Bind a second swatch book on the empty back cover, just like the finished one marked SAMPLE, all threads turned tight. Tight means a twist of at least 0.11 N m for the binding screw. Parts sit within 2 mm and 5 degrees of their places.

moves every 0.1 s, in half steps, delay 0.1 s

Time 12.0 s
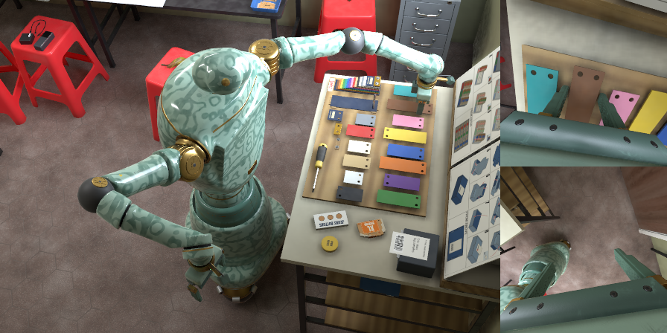C554 R433871416500600501448501414110e370794444 L619919605499600501475501403056e552843620

L498502501
L498500501
hold
L500500500498500501486
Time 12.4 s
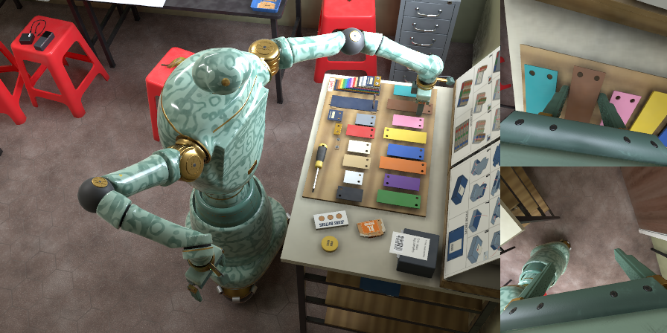C554 R433871416500600501448501414110e370794444 L619919605500600501475501403056e552843620

hold
hold
hold
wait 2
L498484501
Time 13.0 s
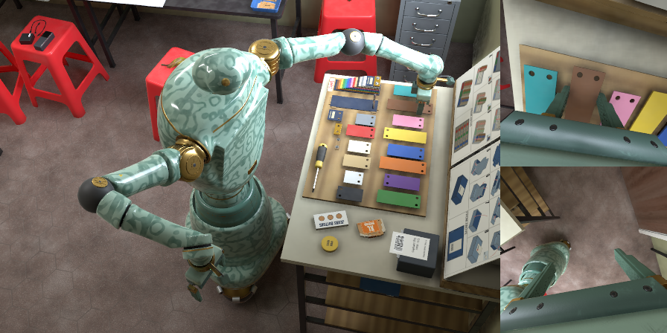C554 R433871416500600501448501414110e370794444 L619920605499600500475500403051e552843619

L496464500
L481442503
L460432510
L430450517500500500500e462456590
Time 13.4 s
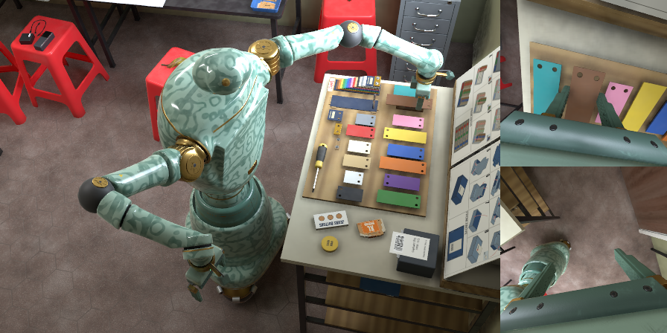C554 R433871416500600501448501414110e370794444 L615909606500600500475500403051e549836629

L406476519
L393492521
L393494521
L393494521
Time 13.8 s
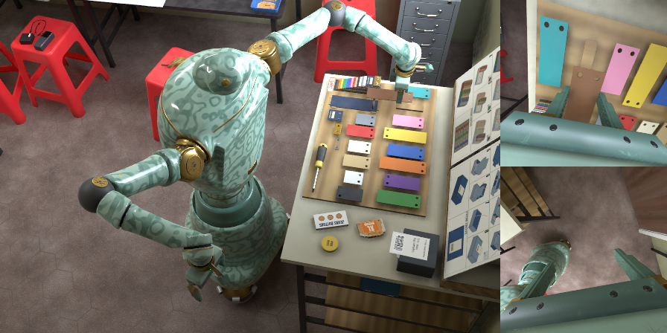C554 R433871416500600501448501414110e370794444 L594905610501600500475500403051e536833650

L393494521
L404494520
L416496517
L441502513
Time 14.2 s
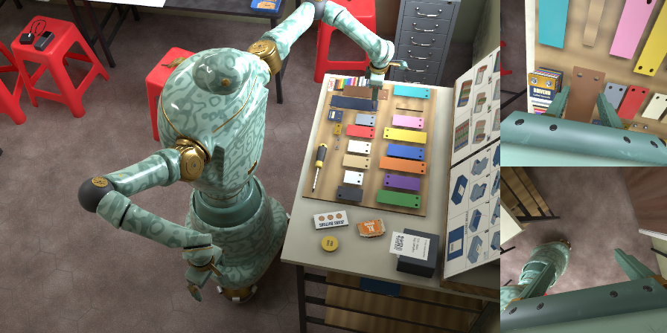C554 R433871416500600501448501414110e370794444 L573904614501600500475500403051e521837663

L465508507
L486510503
L495508503
L498504501
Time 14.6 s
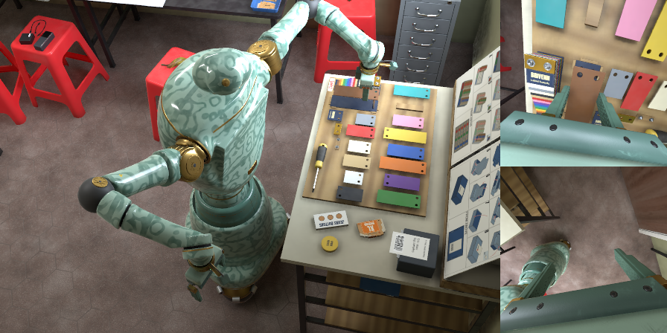C554 R433871416500600501448501414110e370794444 L569906615500600500475500403051e518837665

hold
L500500500
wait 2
L497504499
L496510497
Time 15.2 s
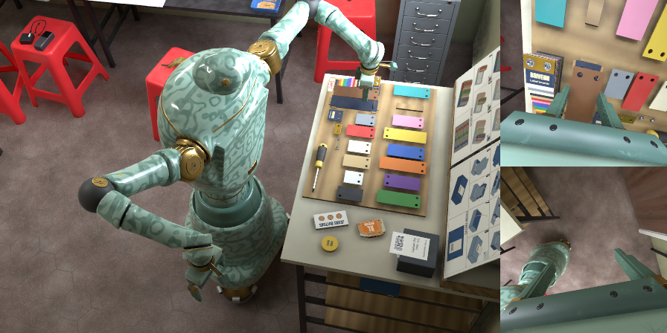C554 R433871416500600501448501414110e370794444 L569907615500600500475500403051e518837664

L497510499
L498508501
hold
L500502500
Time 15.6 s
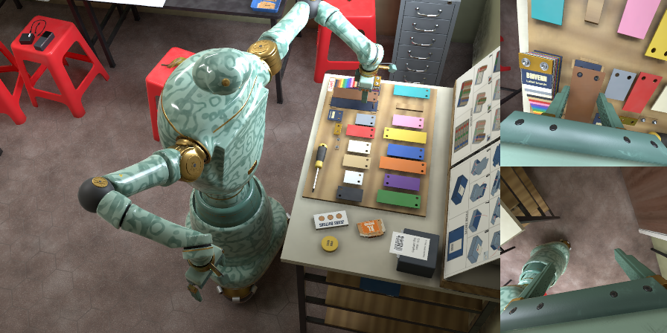C554 R433871416500600501448501414110e370794444 L568909615500600500475500403051e518837664

L500504500
L500504500
hold
hold
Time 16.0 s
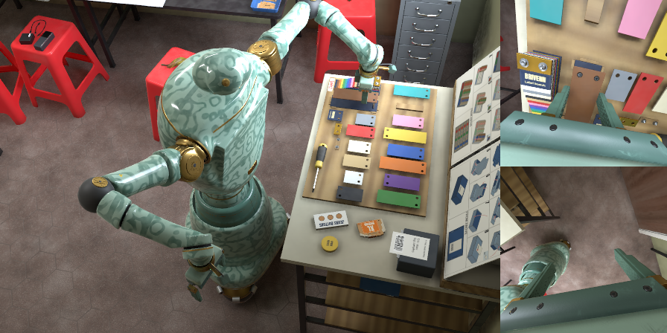C554 R433871416500600501448501414110e370794444 L568909615500600500475500403051e519837664

L498510501
L498522501
L500532500
L500538500499500498500
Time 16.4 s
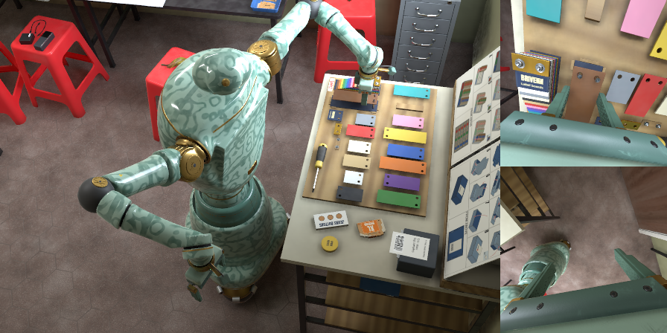C554 R433871416500600501448501414110e370794444 L568914615499600500475500403051e520837663

L500534500
L498526501
L498514501
L500508500500500500511
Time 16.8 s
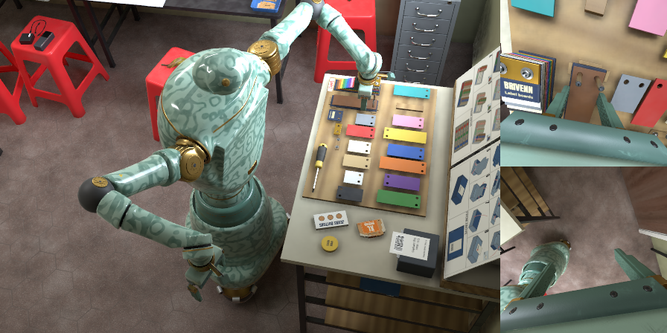C554 R433871416500600501448501414110e370794444 L568920615500600500475500403051e521838663

hold
hold
hold
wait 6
L498484501
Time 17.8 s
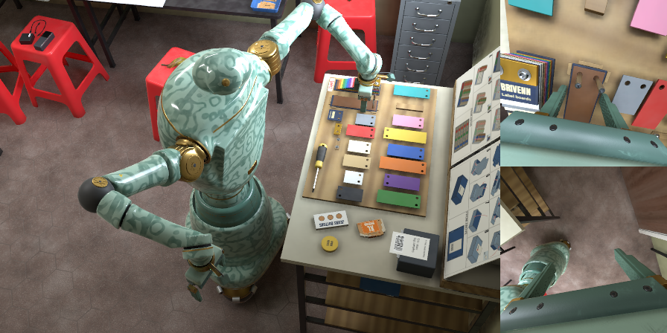C554 R433871416500600501448501414110e370794444 L568920614500600500475500403062e521838662

L498464501
L501436497
L503420489500500500460
L514438458500500500460
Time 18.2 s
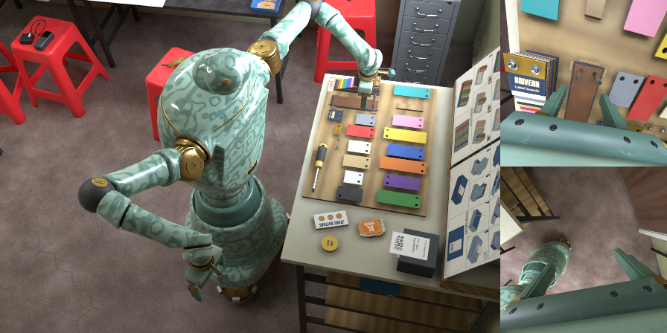C554 R433871416500600501448501414110e370794444 L569910614501600500475500403062e519837664

L525472423501500502460
L532494403501500502487e583478435
L533504401
L533504401
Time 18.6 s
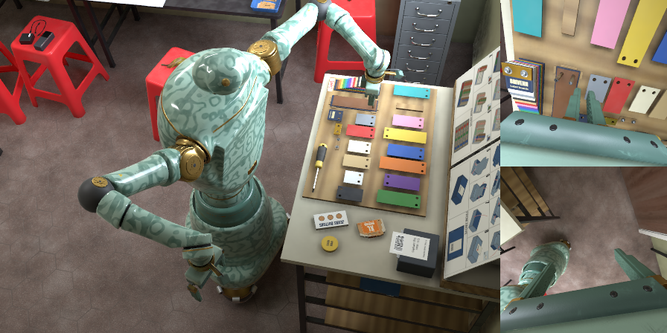C554 R434871416500600501448500414110e370794444 L574905597500600500475500403013e534833652

L530508400
L532508399
L532508399
L533508396e547492400
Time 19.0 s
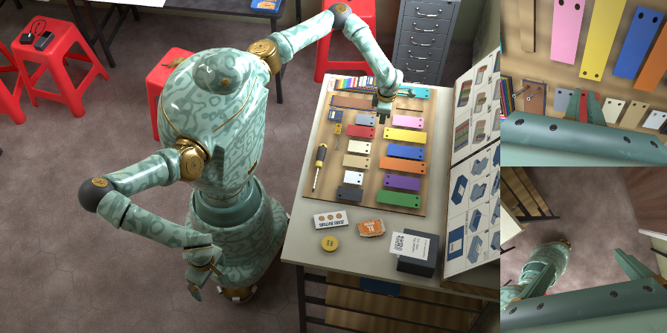C554 R433871416500600501448500414110e370794444 L582906576500600500475500403013e547831632

L532508399
L533506401
L531508402
L529508410499500498500
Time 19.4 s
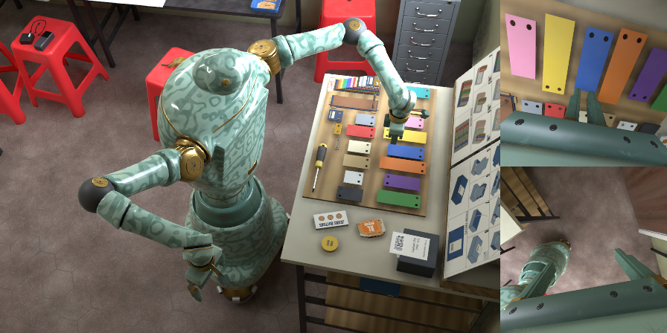C554 R433871416500600501448500414110e370794444 L589908554499600500475500403013e554832610

L524508426
L515514456
L505522484
L502518499
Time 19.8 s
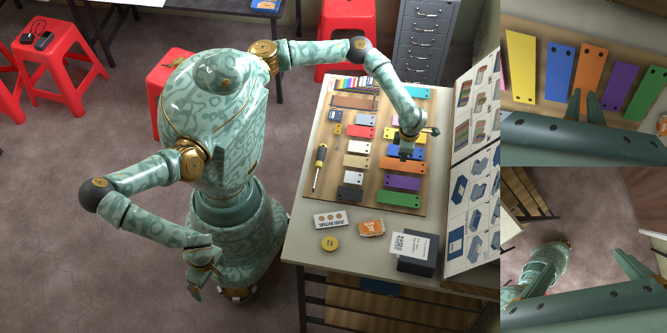C554 R433871416500600501448500414110e370794444 L593911540500600500475500403013e555835598

L501512502
hold
hold
hold
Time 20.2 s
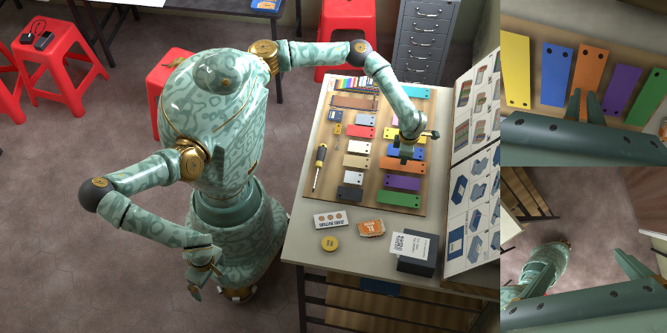C554 R433871416500600501448501414110e370794444 L593913540500600500475500403013e555836598

hold
hold
L500516500
L500530500
L500528500
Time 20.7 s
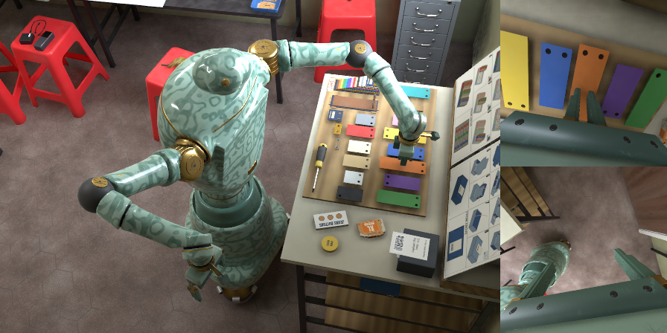C554 R433871416500600501448501414110e370794444 L593917540500600500475500403013e555838597

L500516500499500498500
L499506498
L498502496
L499500494
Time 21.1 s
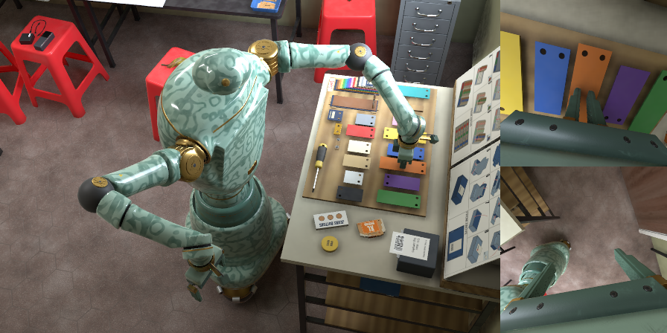C554 R433871416500600501448501414110e370794444 L593919540501600500475500403013e555839597

L498500492
hold
hold
L498494501e501490497
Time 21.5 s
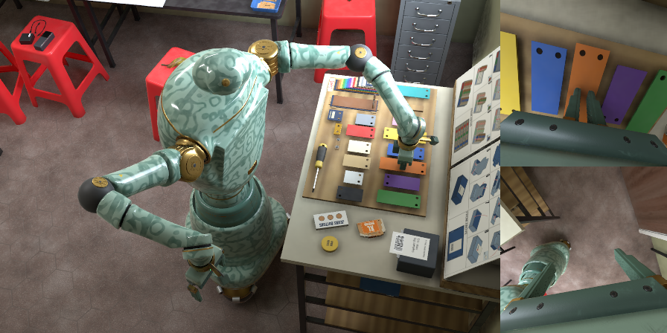C554 R433871416500600501448501414110e370794444 L593919539501600500475500403013e555840596

L500488500500500500540
L510486497500500500540
L522488495500500500540
L531492495500500500510
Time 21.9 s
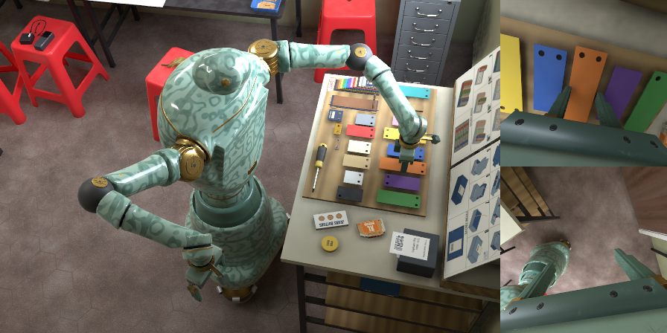C554 R433871416500600501448501414110e370794444 L595916538501600500475500403055e555838594

L535496493
L525500496
L512500498
hold
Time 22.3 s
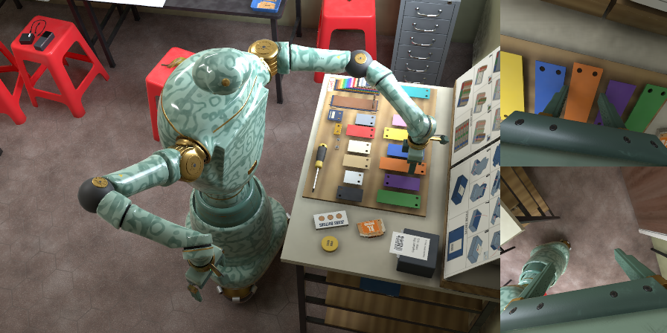C554 R433871416500600501448501414110e370794444 L601916537500600500475500403056e555840589

hold
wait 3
L501502502
L502508504500498500500
L501512502
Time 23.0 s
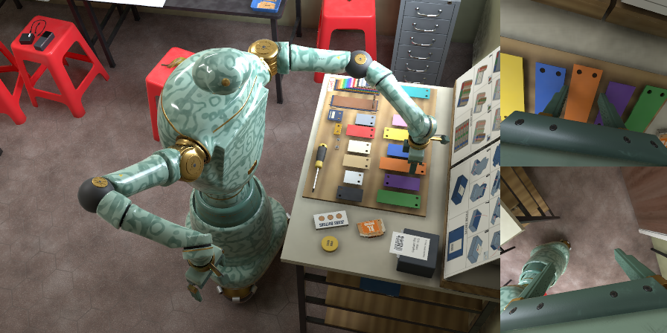C554 R433871416500600501448501414110e370794444 L601916537501600500475500403056e555840589

L500514500
L500510500
L500506500
hold
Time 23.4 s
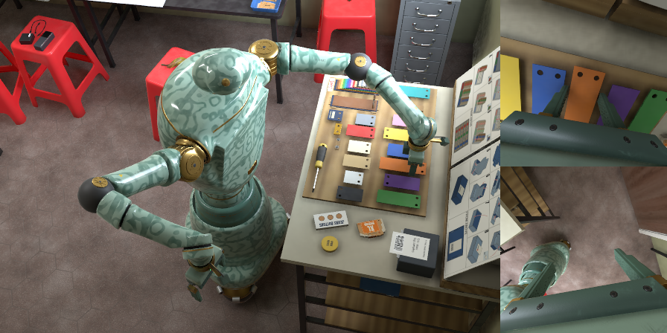C554 R433871416500600501448501414110e370794444 L601919537500600500476500403056e554842588

hold
L498500501500500500486
hold
hold
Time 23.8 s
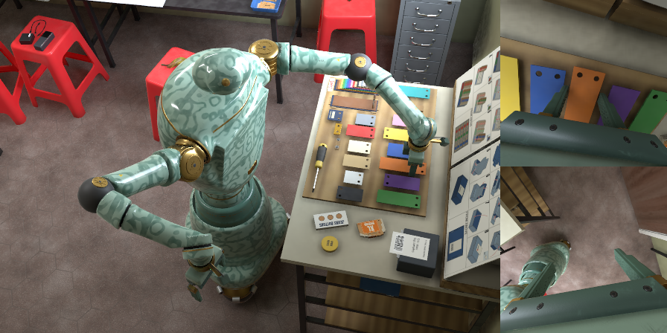C554 R433871416500600501448501414110e370794444 L601919537500600500476500403051e554842588

hold
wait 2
L498482505
L494468514
L482464546
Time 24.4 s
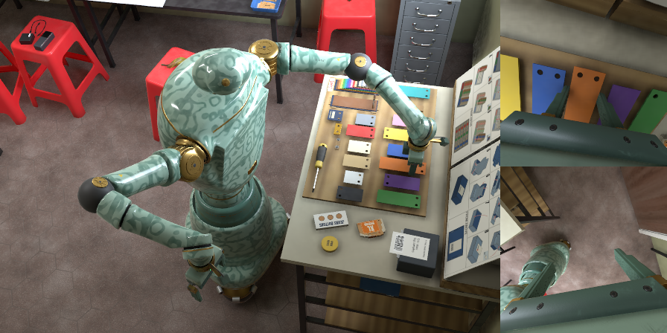C554 R434871416500600501448501414110e370794444 L601917538501600500476500403051e555840591

L467472579e504462597
L460478599
L456484605
L455486603
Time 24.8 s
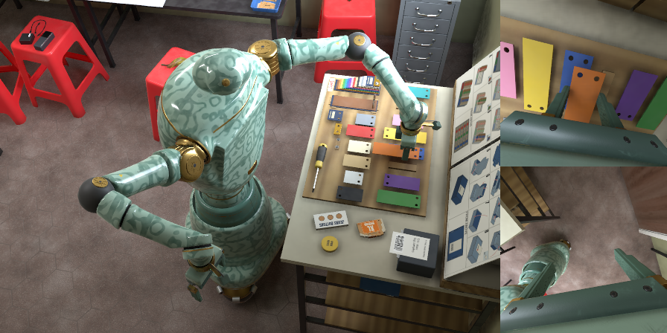C554 R433871416500600501448501414110e370794444 L594912555502600499476500403051e554834615

L456488605
L457488607
L455488606
L456488605
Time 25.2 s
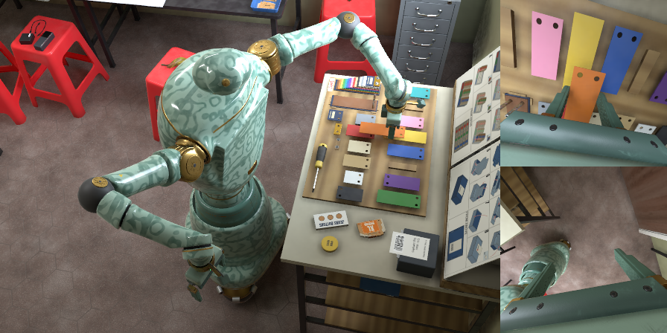C554 R433871416500600501448501414110e370794444 L585909577501600499476500403051e544833638

L458488604
L456486605501502502500
L455486603
L461490593
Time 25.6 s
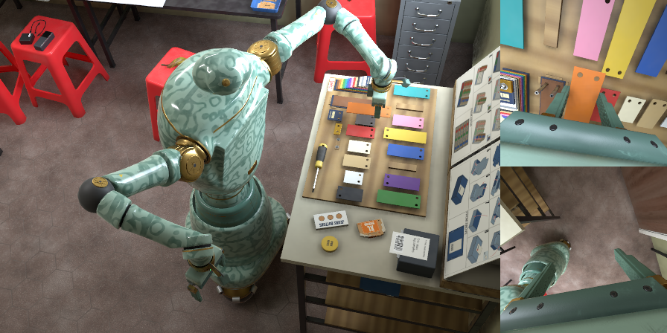C554 R433871416500600501448501414110e370794444 L575906599501600499475499403051e528835657

L467494579
L478504552
L489512531
L496512514
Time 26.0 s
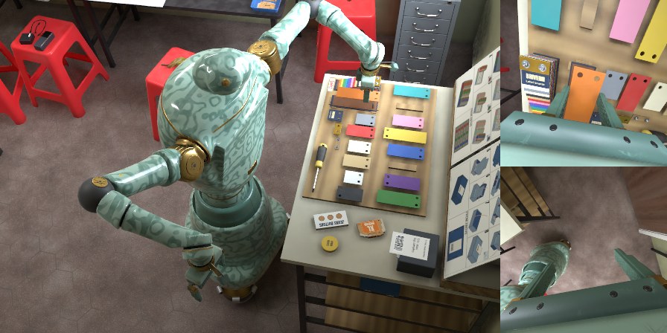C554 R433871416500600501448501414110e370794444 L569906613501600499475499403051e518837664

L498508505
hold
hold
L500500500
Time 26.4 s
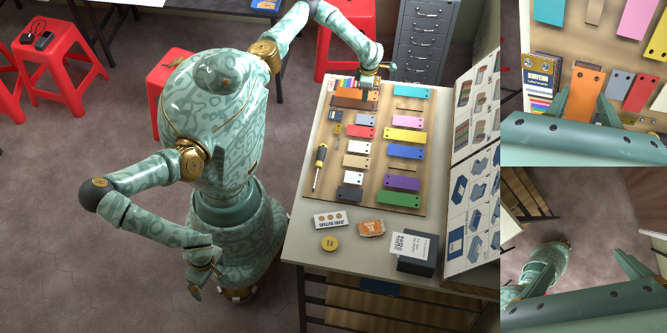C554 R433871416500600501448501414110e370794444 L569908615501600500475500403051e518837665

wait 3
L497502499
L497504499501498502500
L500504500
L500504500
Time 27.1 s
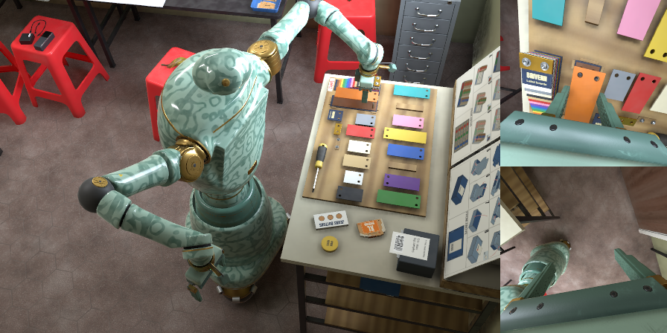C554 R433871416500600501448501414110e370794444 L569908614500600500476500403051e519837664

L498504501
L498504501
hold
hold
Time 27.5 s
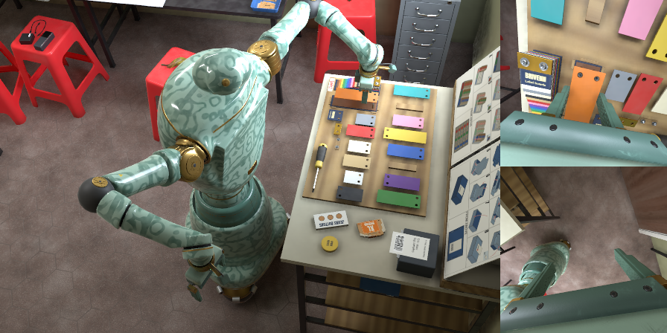C554 R433871416500600501448501414110e370794444 L569909615500600500476500403051e519837664

hold
L500510500
L500522500
L500530500
L500534500499500498500
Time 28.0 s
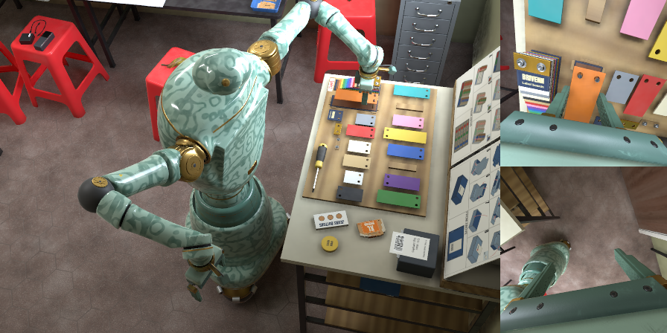C554 R433871416500600501448501414110e370794444 L569912615500600500476500403051e519837664

L498530501
L498522501
L500514500
L500508500500500500511
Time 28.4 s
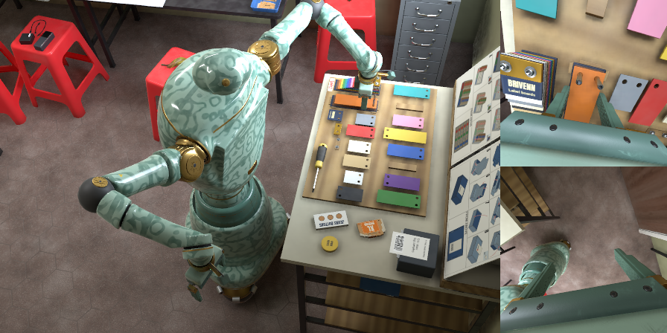C554 R433871416500600501448501414110e370794444 L569919615500600500476500403051e521838663

hold
hold
hold
L500500500
hold
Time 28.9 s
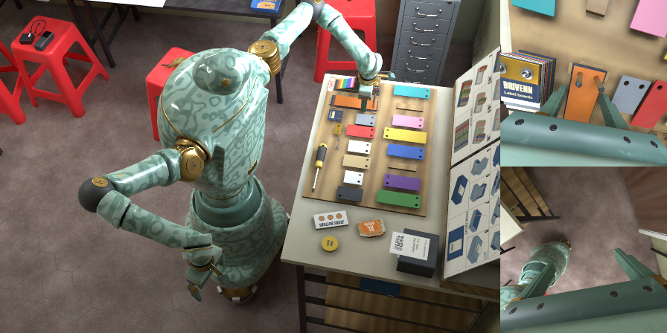C554 R433871416500600501448501414110e370794444 L569920614500600500476500403062e521838662

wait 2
L500482500
L499462498500500500494
L504440491500498500500
L512428480500490500500
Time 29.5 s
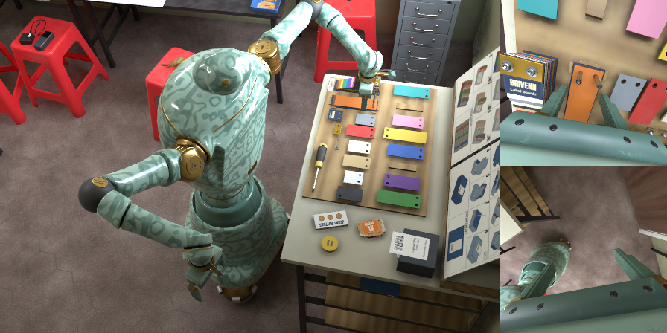C554 R433871416500600501448501414110e370794444 L569914614500600500476500403056e520837663

L522444468500462500500
L526472459500432500500
L525494457501418502500
L523502463500416500500e539490470
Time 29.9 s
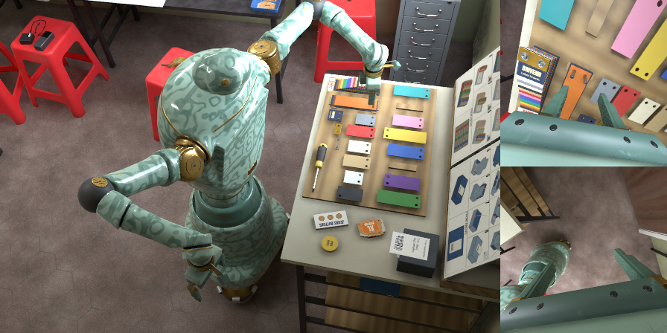C554 R433871416500600501448500414110e370794444 L573904607501600500511500401056e526836659

L521504466500414500500e535486472
L520502469500414500500e531486472
L518502470502414499500
L516502471502414499500
